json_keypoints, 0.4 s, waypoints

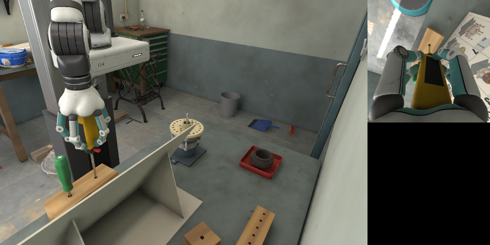R 370 -278 1054, -1 -1 -100, 90 -43 -1, 40, tips 0 -30 145, 26 -9 144, 17 21 145, -15 23 145, -28 -9 145. Base. Camera 852 -571 1408, -46 73 -50, 83 55 4
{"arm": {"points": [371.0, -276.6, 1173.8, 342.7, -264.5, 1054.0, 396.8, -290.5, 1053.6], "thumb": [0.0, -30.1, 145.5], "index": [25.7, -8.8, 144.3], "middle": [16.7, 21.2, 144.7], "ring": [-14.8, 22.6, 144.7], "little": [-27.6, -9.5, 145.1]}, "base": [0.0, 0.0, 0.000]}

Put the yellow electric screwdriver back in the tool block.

{"arm": {"points": [372.3, -276.8, 1128.7, 349.3, -267.7, 1009.1, 390.2, -287.3, 1008.4], "thumb": [0.0, -0.7, 128.3], "index": [-8.3, 0.4, 120.3], "middle": [-4.7, -8.6, 119.8], "ring": [6.2, -6.7, 119.7], "little": [7.5, 6.3, 119.1]}, "base": [-0.1, -0.3, 0.000]}
